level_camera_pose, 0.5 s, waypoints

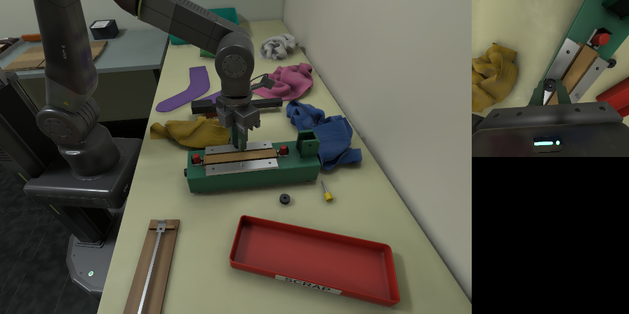R -11 437 489, 0 100 0, 62 0 -79, 23. Base. Camera 529, -3 71 71, 100 4 0
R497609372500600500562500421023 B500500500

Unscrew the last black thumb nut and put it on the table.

R497609372500600500598500520000
